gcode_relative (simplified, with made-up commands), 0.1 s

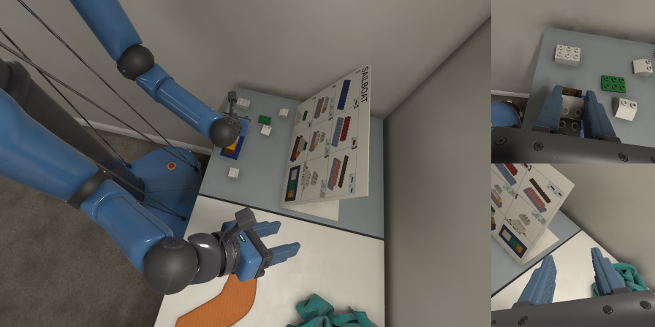R 489 -373 1028, 86 13 -49, 39 -78 48, 50. L 452 61 820, 28 67 -69, 92 -39 0, 31. Base. Camera 386 -413 1512, 9 40 -91, 99 -11 5

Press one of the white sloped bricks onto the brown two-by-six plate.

T2 G91 G1 X-0.6 Y0.7 Z-2.1 A0.0 B0.0 C0.0 S0.0
